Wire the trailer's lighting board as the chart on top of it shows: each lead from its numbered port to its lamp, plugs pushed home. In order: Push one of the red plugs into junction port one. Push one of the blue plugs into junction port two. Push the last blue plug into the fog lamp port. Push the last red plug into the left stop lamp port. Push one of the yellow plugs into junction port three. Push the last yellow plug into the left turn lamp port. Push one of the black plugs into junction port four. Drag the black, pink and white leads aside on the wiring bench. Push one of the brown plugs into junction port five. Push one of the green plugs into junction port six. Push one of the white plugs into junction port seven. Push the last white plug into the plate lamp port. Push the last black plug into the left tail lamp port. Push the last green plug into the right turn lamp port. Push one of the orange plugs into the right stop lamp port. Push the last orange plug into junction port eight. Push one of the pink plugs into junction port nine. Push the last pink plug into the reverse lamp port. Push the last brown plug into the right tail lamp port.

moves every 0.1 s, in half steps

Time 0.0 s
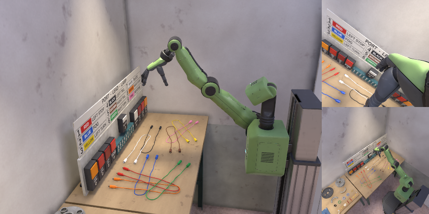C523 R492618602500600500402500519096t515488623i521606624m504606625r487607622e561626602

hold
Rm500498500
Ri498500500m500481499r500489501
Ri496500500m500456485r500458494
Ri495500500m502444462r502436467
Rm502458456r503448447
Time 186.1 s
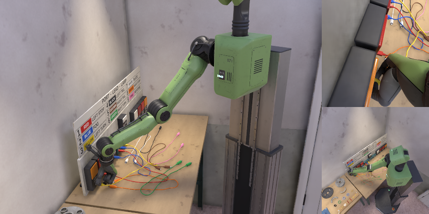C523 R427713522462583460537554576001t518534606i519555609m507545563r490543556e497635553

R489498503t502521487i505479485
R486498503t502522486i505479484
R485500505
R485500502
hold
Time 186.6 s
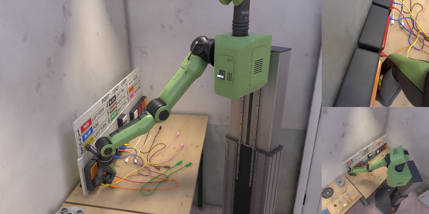C523 R426714522462584460537553576000t515535605i519555608m507545563r490543556e495634552

hold
R486494500
R483492501
R480490502
R478492501
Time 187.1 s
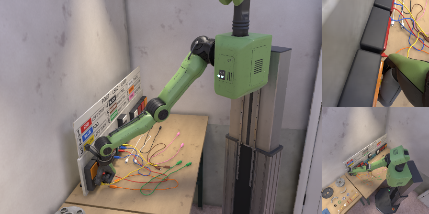C523 R425713523462584461538553576000t514536605i519556609m507545563r490543556e495633552

R478492501
R477492502499500502500
hold
R484492499
hold
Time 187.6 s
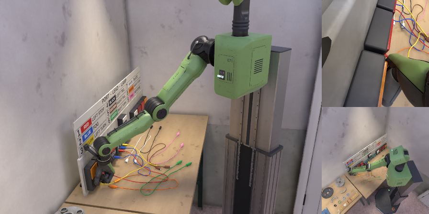C523 R424713523462584461538553576000t513536605i519556609m507545563r490543556e493632551

hold
R491496499t507518489i505480486m500499501r500500501
R497500501500500500500t505508496i502492493m500499505r500499504
R497500501t504496500i500506498m499501507r500497507
R499498502t503492502i499511499m499499509r500499506
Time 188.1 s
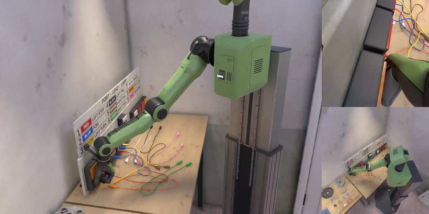C523 R424713523462584461538553576001t514535605i519557608m507544567r490541559e494632551

R502494504t503491503i498511500m500499507r500499506
R511488505503500499500t502493502r500500504
R522474509t501498500i500502500m500500502
R531460515504498500500t500500499i500499500
R543450525507498500500
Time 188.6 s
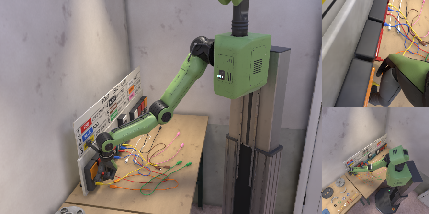C523 R428707525462585463537551577014t518527607i517568608m506544574r490540566e500639557

R552444537507496500500
R553452562511486502500
R551466584515478502500
R544484599518470502500
R537496603521466504500
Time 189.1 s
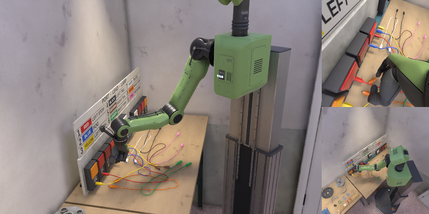C523 R442697544466588467524542588013t517527607i517567608m506544574r490540566e513649578

R533504606522462502500
R530508604524460503500
R527508600524458503500
R527508592522458502500
R524506579519462503500
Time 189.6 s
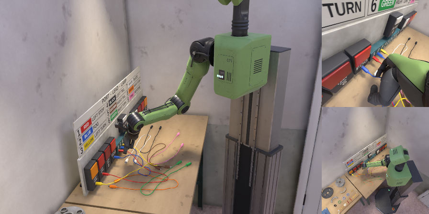C523 R450699572475594476487522597013t517527607i517567608m506544574r490540566e523647606

R519504559516470501500
R510502532509484501500
hold
hold
R498500499501500498500
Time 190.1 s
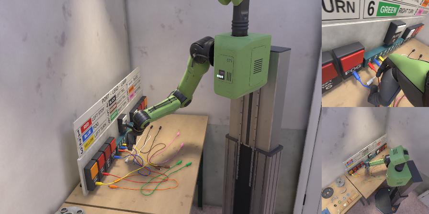C523 R453699580477595479473515595013t517527607i517567608m506544574r490540566e526643615

R500500500
hold
hold
hold
B497500495
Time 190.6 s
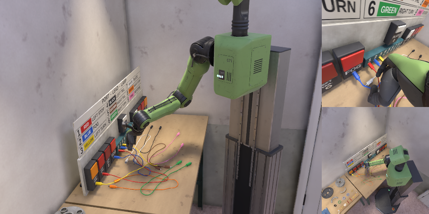C523 R453700580478595479473514595013t517527607i517567608m506544574r490540566e526643615

B488500481
B478501463
R507498507499500502500 B471501451
B471501451
B476501460
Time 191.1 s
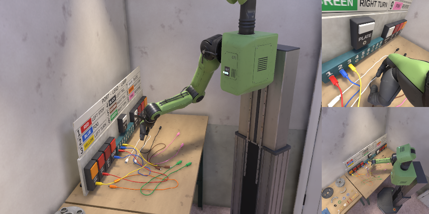C523 R470699609474595482487515598013t517527607i517567608m506544574r490540566e544643630

R496500495 B487500477
hold
R490502494
R495500497
hold
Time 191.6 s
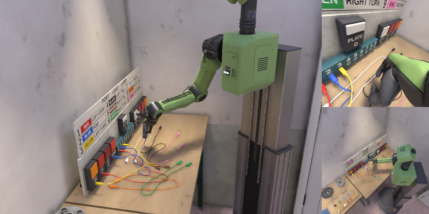C523 R471700611474595483490514598013t517527607i517567608m506544574r490540566e550643634

hold
hold
hold
hold
hold
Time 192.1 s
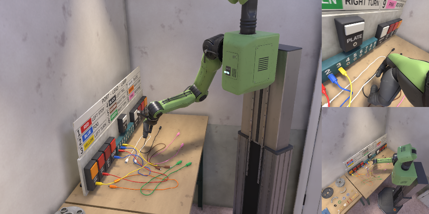C523 R472699612474595483490514598013t517527607i517567608m506544574r490540566e550643634

R502500504500498500500
R503502518503484502500
R504506535508466505500
R508510555514450504500
R512510564517440503500
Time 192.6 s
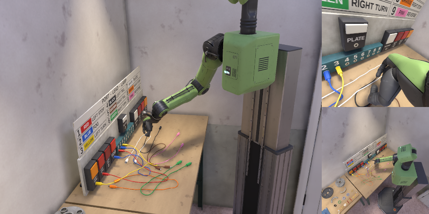C523 R473701621477596484461506592013t517527607i517567608m506544574r490540566e554637644

R513510565519438500500
R515508563519436496500
R514508561519436493500
R515508559518436490500
R519510557516438489500
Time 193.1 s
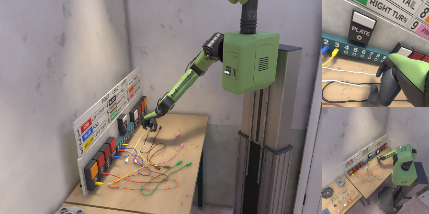C523 R478704639491599491415497553013t517527607i517567608m506544574r490540566e554615662

R519512557516438486500
R522516556514436485500
R525520554510438488500
R526530542504454493500
R522538528500470500500
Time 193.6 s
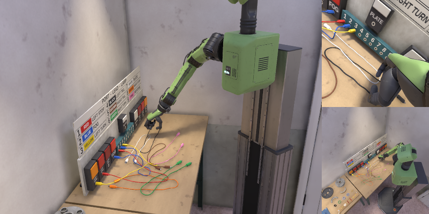C523 R484710653502600499400502503013t517527607i517567608m506544574r490540566e550603668

R512538510499486506500
R502532497500496507500
R498518492
hold
hold
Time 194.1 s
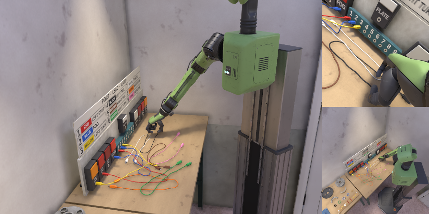C523 R485716653499600499400499499013t517527607i517567608m506544574r490540566e556612665

hold
R499504487499500502500t500504500i501496500
R497508475t500503499i501497499
R496516469501502503500t501509496i502492496m500500498r500500498
R496522469502504504500t500500499i500498499m500500501r500500501
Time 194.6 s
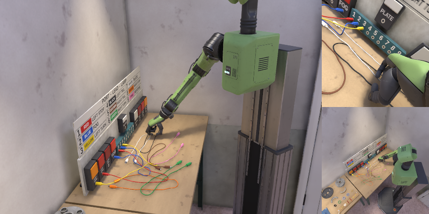C523 R484719648497600499400497500005t518533605i519561606m506544573r490541565e558616662

R496526481503504502500t500505498i500493498m500500498r500500499
R499526494504504500500t500498502i499502502m500500501r500500501
R500522500t500501500i500498500m500500499
R500514500503502499500t500498502i499503502m500500502
R500508500m500500501
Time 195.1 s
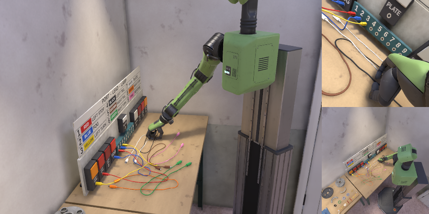C523 R484724646497600502400497503004t518533606i518561607m506543574r490540566e560624657

R500502500
Ri500501500
Rt500499500i500501500
Rt500504500i501496500
R500502500t500505500
R500504500t500504500i500495500
Ri500495500
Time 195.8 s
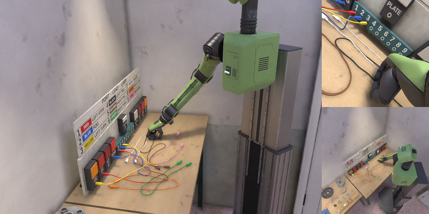C523 R484724646496600503400496503000t518536606i519558607m506543574r490540566e560625657

hold
Rt500501501i501496501
Rt500502501i501496501
Ri500496500
Rt500503500i500496499
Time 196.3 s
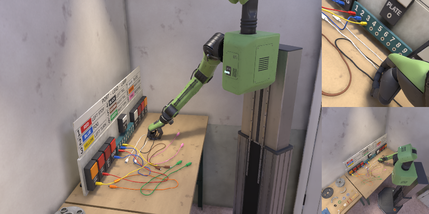C523 R484724646496600502400496503000t517538606i519552608m506543574r490540566e560625657

Rt500504500i500496499
Ri501496499
Rt500504500
Rt501503498i501497498
Rt501506496i501494496m500500497r500500498
R499502502t501509495i501492495r500500497
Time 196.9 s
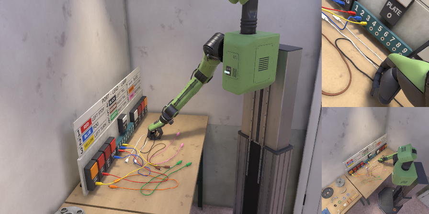C523 R484724646496600502400496503000t518539606i520552608m506544573r490541565e560625657

R502492501497498501500m500500497
R507484504493494500500m500500497r500500497
R524480515488488500500m500500497r500500497
R541484526485484498500m500500497
R557492538482482496500m500500497r500500497
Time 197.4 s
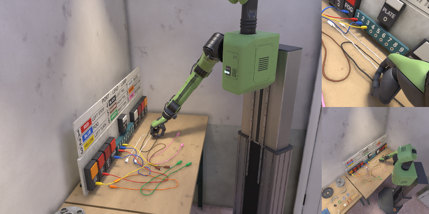C523 R490721650498600492400497493000t518539607i520552608m506544568r490541560e560617662

R568496545480480494500m500500497
R572498547479482496500m500500497r500501497
R573498548478484501500m500500497
R575498547483488501500m500501498r500501498
R574498544486492500500m500501498r500501499
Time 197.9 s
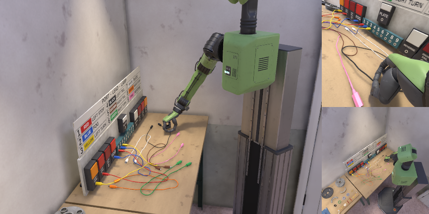C523 R510720663501597475402496479000t518539607i520552608m506544564r490542557e565614664

R574500544490496501500r500501499
R570504546m500501499r500501499
R562508541500502500500
R554512534500504500500
R543512525502504501500
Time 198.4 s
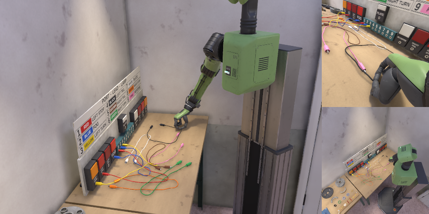C523 R527722674500596472402494480000t518539607i520552608m506545563r490543556e571618662

R530508516503504499500
R514504509
R505502503
hold
hold
R501502498t501508495
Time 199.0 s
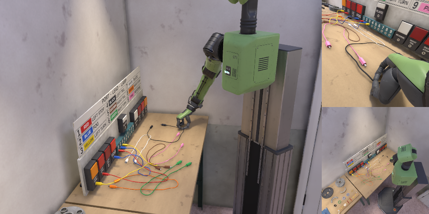C523 R530723675500596473402495482000t518539607i520552608m506545563r490543556e572619661

R501504498500502500500t500504497i500497497m500499503r500499502
Rt500495500i499507499m500498507r500499505
R500498500t500489500i498514500m500499507r500499507
R500490500498498499500t500487500i498515500m500499508r500500507
R500480500498494496500t499491500i498509500m500500506r500499505
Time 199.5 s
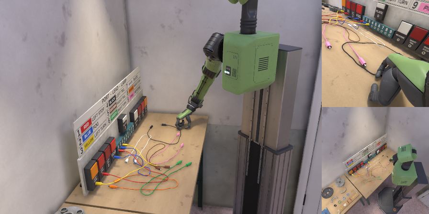C523 R530722675501596472402495481010t518529606i518565608m506543572r490542563e572619661

R500468500495492492500i499503500r500499504
R500460500495490490500
R501462498494490491500
R499470497495492492500
R499482497
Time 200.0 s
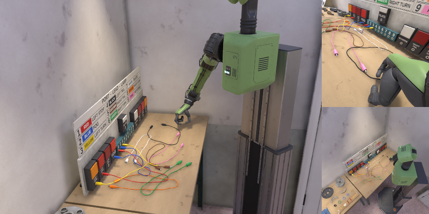C523 R531713675511594469404502473013t517527606i517567608m506543574r490541566e570609667

R500494500
hold
hold
B501500499
B506500490
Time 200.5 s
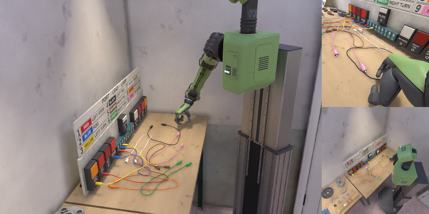C523 R531713675510594469403502474013t517527606i517567608m506543574r490541566e570608667

B516500473
R500500500 B527499457
R498500499 B535499448
B537498445
R498500499498500499500 B534499447
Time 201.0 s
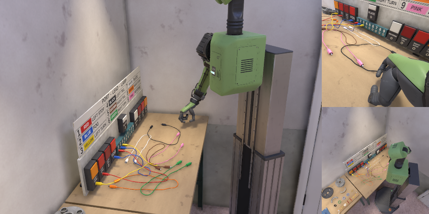C523 R538713680505594467400502493013t517527606i517567608m506543574r490541566e575608665

B527499457
B517500473
R502500501 B506500489
R498500499500498500500
hold
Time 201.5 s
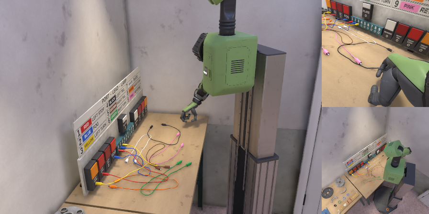C523 R540713681502594467400502499013t517527606i517567608m506543574r490541566e576608663

hold
hold
hold
R500500500
hold
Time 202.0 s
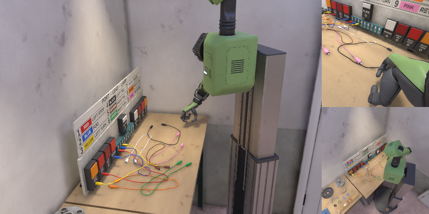C523 R541713681502594467400502499013t517527606i517567608m506543574r490541566e577608663

hold
hold
R475482510498500492500
R448464522498504485500
R420462533500516477500
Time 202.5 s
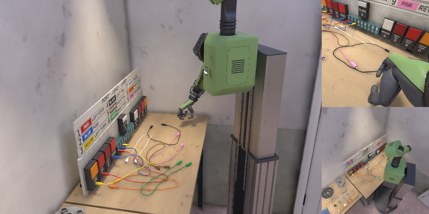C523 R534708684509594466401510502013t517527606i517567608m506543574r490541566e572603667

R401470537505530473500
R392484536512548477500
R399496533520562484500
R420502526522568490500
R442504518524570499500
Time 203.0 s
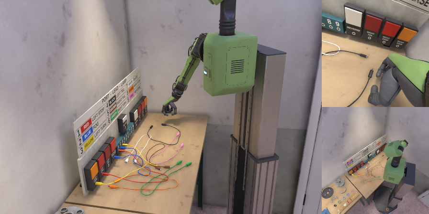C523 R508705693509596474418522553013t517527606i517567608m506543574r490541566e556592672

R460504511523572505500
R476502504521572511500
R491500499520572517500
R501498494515570521500
R508498491513570525500
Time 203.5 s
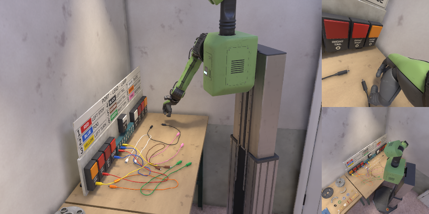C523 R503705694482598493469501595013t517527606i517567608m506543574r490541566e557595672

R512500489512570526500
R514506485510568525500
R512512484508566524500
R509526486505560518500t500501500
R505538492504548509500
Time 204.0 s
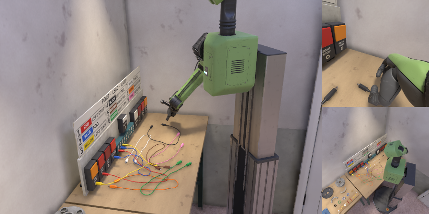C523 R506710691465592517530494595013t517527606i517567608m506543574r490541566e566613663

R499540497499526502500
R494534501497508498500
R496520502
hold
hold
hold
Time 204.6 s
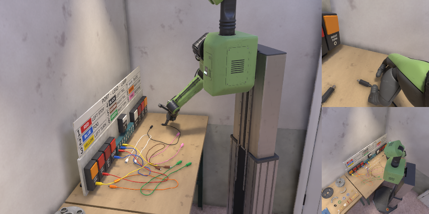C523 R505716691467593518537495593012t517528606i517567608m506543574r490541566e565623657

R492502502
R482506505500502500500
R478510510
R476512511499500502500
R479518511497500501500
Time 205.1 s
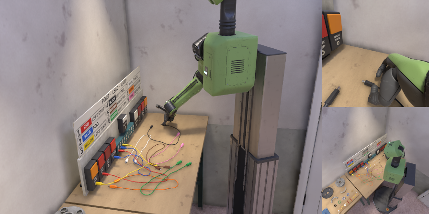C523 R501718693467593518538495592012t517528606i517567608m506543574r490541566e562626654

R486522508497502498500
R493522503498502496500
R500520500498502496500
R500514500498502496500
R500510500
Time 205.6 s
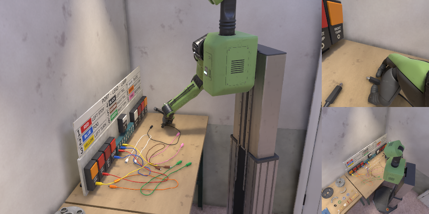C523 R499724694470594517539496592012t517528606i517567608m506543574r490541566e558631650

hold
Rt500499501
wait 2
R501502503t500503501i501495500
R501504503
Ri501495500
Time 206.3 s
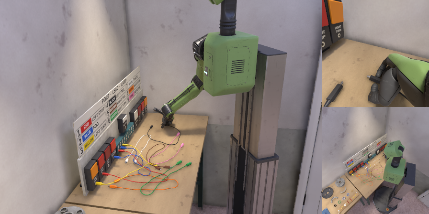C523 R499724693470594516539497592008t518530605i518563608m506543574r490541566e557632650

Rt499502501i500495500
R500502507501500498500t499502501i500495500
Rt499502501i500495500
Rt500503501i501495500
Rt500503501i501495500
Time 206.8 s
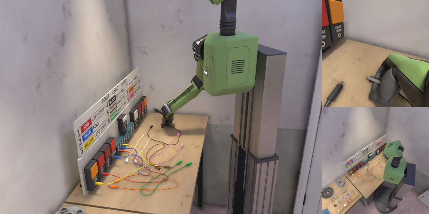C523 R499724693470594516539496592003t518532605i518557608m506543574r490541566e557632650

R502498504t499501500i500498499m500500499r500500499
R502490504502500501500t500504499i501496497m500500497r500500497
R500480504502498504500t500507497i501494495
R501470503503498507500t501504498i501496497m500500497r500500497
R500466500503498507500t500501499i500498499m500500497r500500497
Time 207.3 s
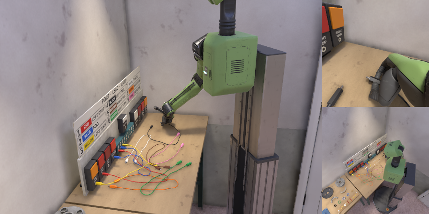C523 R499721694468593518538496592001t518534606i519557607m506543571r490541563e560629652

R500464500503496507500m500500497
R500470500503496507500m500500497r500500497
R500478500m500500497r500500497
R501488498
hold
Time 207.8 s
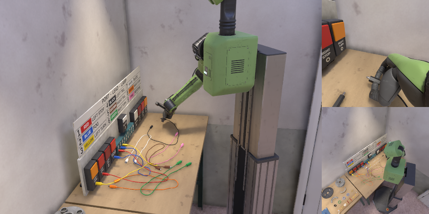C523 R499713694463591519536495593001t518534606i518557608m507544567r490541559e562623657

R501500498500500500500m500501499r500502499
R500500500
hold
hold
hold
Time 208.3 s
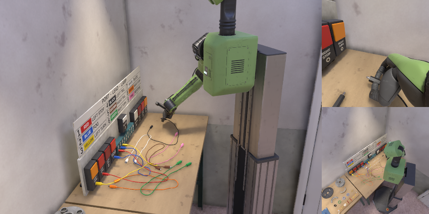C523 R499713694463591519536495593002t518534606i518557608m507544566r490543558e562623657

hold
hold
R485478486503496499500t500502499
R471454470507490497500t500505497i501494497
R458434457510486495500t501508496i502492496m500500499
